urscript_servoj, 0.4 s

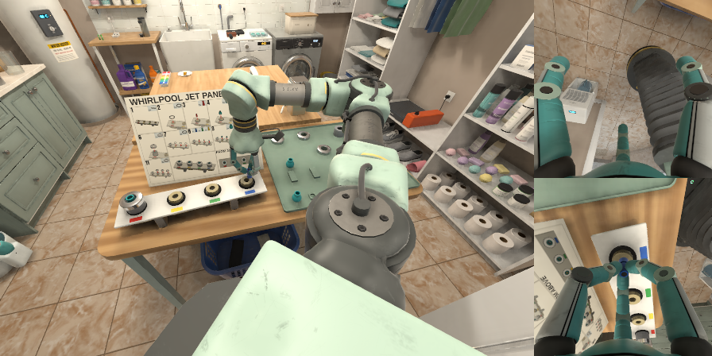R joints 83 84 -79 118 -127 115 80, 356 -449 121, -1 0 -100, -10 99 0, 7, tips 0 -10 146, 11 6 146, -10 6 146. L joints 110 25 -91 95 -110 117 -58, 484 88 261, 0 0 -100, 0 -100 0, 142, tips 0 82 147, 71 -41 147, -71 -41 147. Torso joints 381. Base. Head -59 45. Camera 68 -72 558, 36 -61 -71, -86 -51 0
servoj([1.4475, 1.4743, -1.3854, 2.0672, -2.2153, 2.0015, 1.3971]) # right
rq_move(243) # right
set_thumb([0.000, -0.010, 0.146]) # right
set_index([0.011, 0.006, 0.146]) # right
set_middle([-0.010, 0.006, 0.146]) # right
servoj([1.9245, 0.4303, -1.5926, 1.6636, -1.9281, 2.0478, -1.0123]) # left
rq_move(0) # left
set_thumb([0.000, 0.082, 0.147]) # left
set_index([0.071, -0.041, 0.147]) # left
set_middle([-0.071, -0.041, 0.147]) # left
set_torso([0.381])
set_base([0.000, 0.000, 0.0000])
set_head([-1.0338, 0.7851])

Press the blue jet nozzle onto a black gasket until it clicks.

servoj([1.4419, 1.4458, -1.3832, 2.0561, -2.2198, 1.9957, 1.4167]) # right
rq_move(255) # right
set_thumb([0.000, 0.004, 0.138]) # right
set_index([-0.007, -0.004, 0.134]) # right
set_middle([0.007, -0.004, 0.134]) # right
set_base([0.000, 0.000, 0.0006])
